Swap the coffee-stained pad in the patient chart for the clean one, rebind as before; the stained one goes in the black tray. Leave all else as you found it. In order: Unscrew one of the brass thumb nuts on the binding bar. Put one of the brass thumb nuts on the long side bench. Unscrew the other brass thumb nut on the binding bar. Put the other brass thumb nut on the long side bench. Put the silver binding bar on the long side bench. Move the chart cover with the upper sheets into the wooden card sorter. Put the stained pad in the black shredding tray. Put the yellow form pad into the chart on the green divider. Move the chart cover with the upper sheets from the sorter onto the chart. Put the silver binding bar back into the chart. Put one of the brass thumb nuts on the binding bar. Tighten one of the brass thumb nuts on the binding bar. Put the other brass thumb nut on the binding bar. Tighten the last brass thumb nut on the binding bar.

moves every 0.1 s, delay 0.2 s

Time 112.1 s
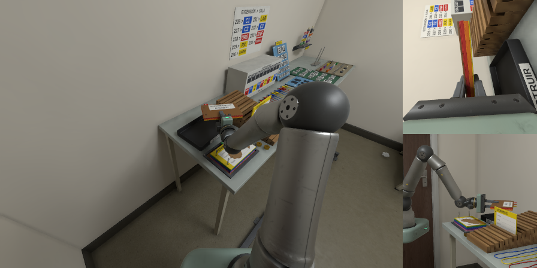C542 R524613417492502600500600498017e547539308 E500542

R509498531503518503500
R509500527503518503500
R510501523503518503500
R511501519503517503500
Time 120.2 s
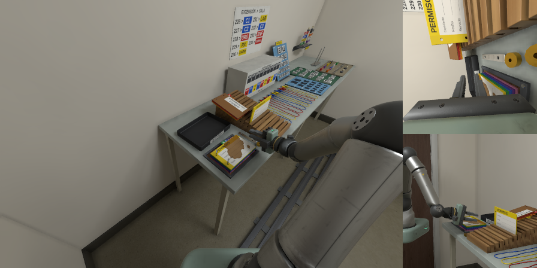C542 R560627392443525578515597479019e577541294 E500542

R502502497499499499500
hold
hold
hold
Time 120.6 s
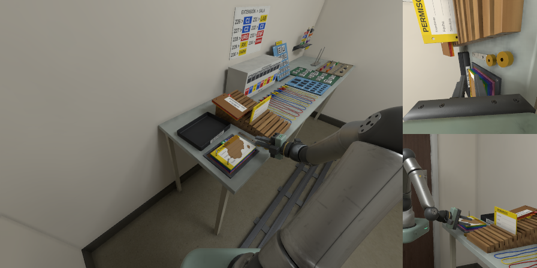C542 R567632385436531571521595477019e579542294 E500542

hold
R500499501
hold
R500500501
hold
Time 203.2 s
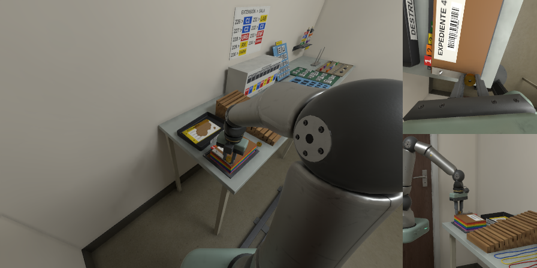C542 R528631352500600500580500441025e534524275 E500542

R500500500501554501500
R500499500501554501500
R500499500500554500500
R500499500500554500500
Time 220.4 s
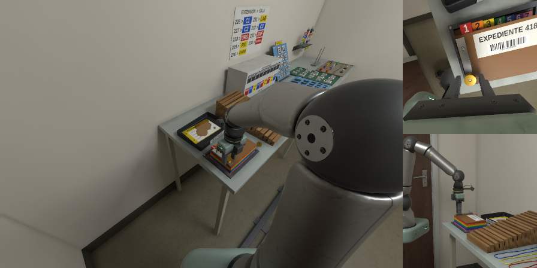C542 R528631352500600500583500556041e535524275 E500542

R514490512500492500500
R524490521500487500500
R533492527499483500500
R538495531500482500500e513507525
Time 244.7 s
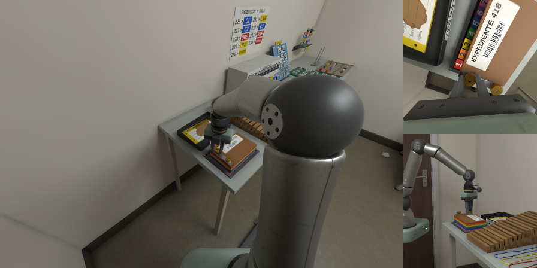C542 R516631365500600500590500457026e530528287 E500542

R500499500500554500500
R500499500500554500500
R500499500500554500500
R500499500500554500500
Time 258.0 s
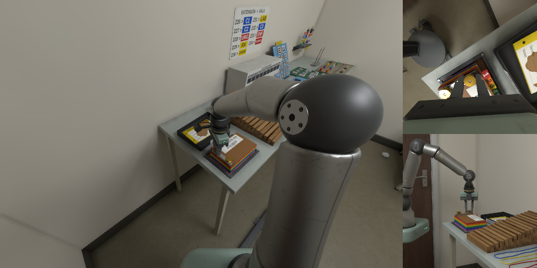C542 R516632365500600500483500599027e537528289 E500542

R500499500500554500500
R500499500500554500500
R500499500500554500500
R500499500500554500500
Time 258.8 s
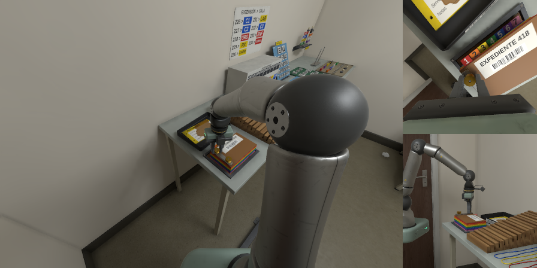C542 R516632365500600500600500507027e532528288 E500542

R500499500500554500500
R500499500500554500500
R500499500500555500500
R500499500500555500500
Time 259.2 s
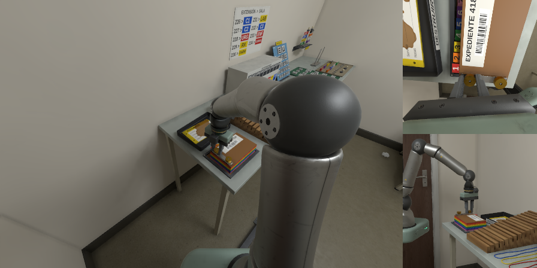C542 R516632365500600500573500431027e530528288 E500542

R500499500500555500500
R500499500500554500500
R500499500500554500500
R500499500500552500500
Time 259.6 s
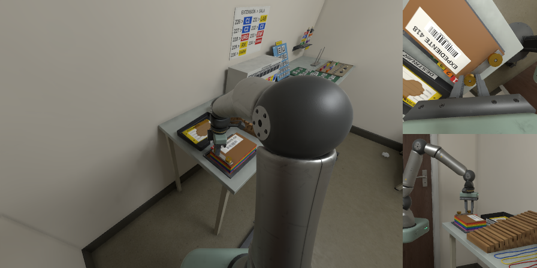C542 R516632365500600500508500400027e527528287 E500542

R500499500500547500500
R500499500500536500500
R500499500500521500500
R500499500500509500500
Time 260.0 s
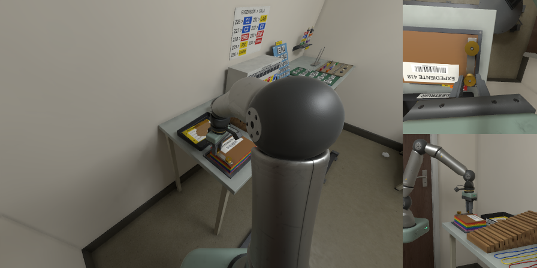C542 R516632365500600500431500427027e525528287 E500542

R500500500500503500500
hold
hold
R500500500500507500500
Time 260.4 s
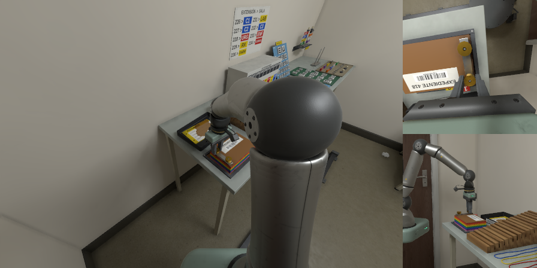C542 R516632365500600500422500437026e524528287 E500542

R500500500500514500500
R500500500500514500500
R500500500500512500500
hold
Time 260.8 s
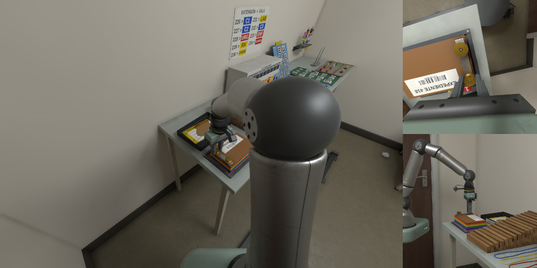C542 R516632365500600500415500447025e524528287 E500542

R500500500500504500500
hold
hold
R500500499500503500535
hold
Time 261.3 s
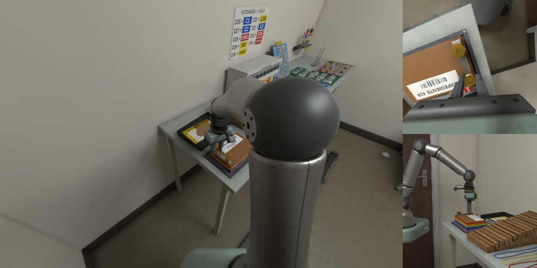C542 R516632365500600500412500453026e524528287 E500542

hold
hold
R500496500
R500490500
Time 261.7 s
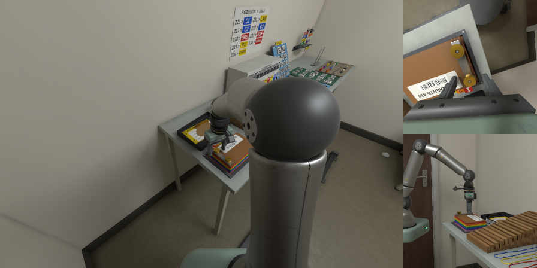C542 R516632365500600500411500455061e524528287 E500542

R501483500500500500540
R502477499500500500540
R503471497500500500540
R505463494500500500511
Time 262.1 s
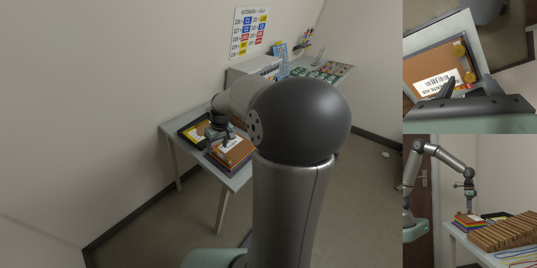C542 R516626365500600500411500455085e525527285 E500542

R506461493
R506464494
R505473496
R503485498
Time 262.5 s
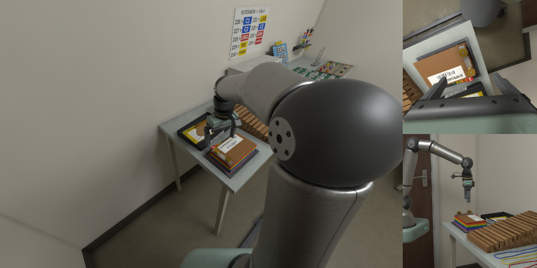C542 R518610362500600500411500455110e528525277 E500542

R501495499
R500499500
hold
hold
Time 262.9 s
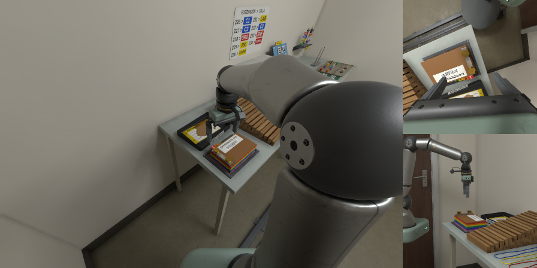C542 R520604361500600500411500455110e530524274 E500542

hold
hold
hold
hold
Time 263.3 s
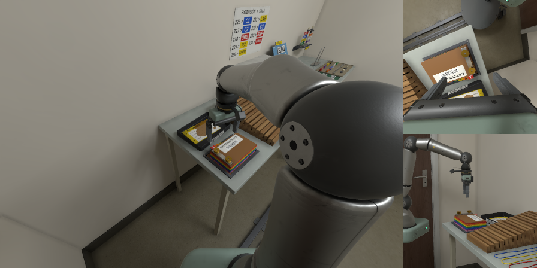C542 R520604362500600500411500455110e530524274 E500542

hold
hold
hold
hold
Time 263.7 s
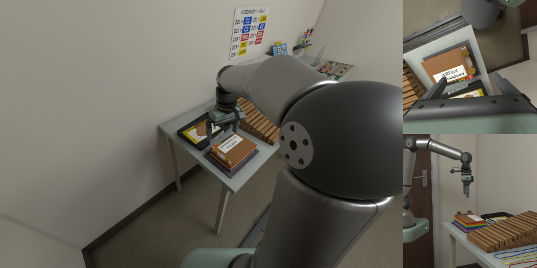C542 R520604362500600500411500455110e530524274 E500542

done
